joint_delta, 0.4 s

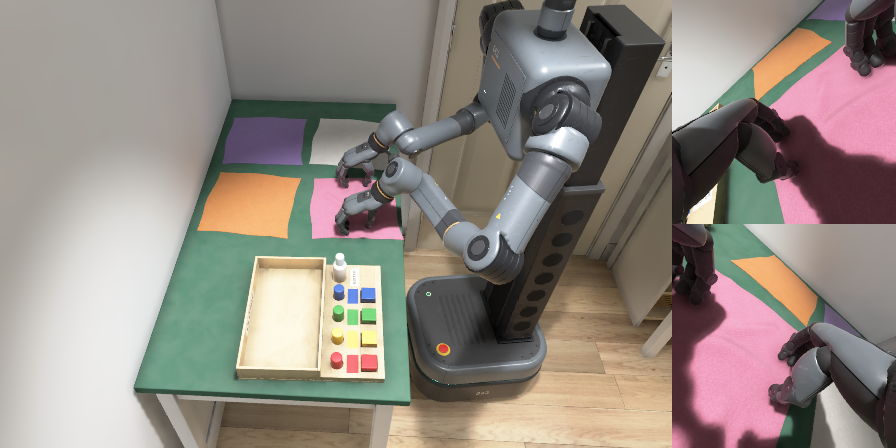R joints -15 15 -34 117 -21 -69 44, 436 -138 17, 0 1 -100, 99 -14 0, 40, tips 17 18 123, 26 75 124, 6 75 124, -15 75 121. L joints 33 43 -79 115 2 -71 84, 452 33 17, 0 0 -100, -99 13 0, 40, tips 16 -18 124, 26 -75 125, 6 -75 124, -15 -75 121. Torso joints 709. Base. Camera 602 1020 1051, -6 -69 -72, -100 9 0

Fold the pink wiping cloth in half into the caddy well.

R498501499498500503501465t502525494i499485497m500492498r500493500 L498500498498497502502468t502477495i499513498m500508499r500507500 B500500500
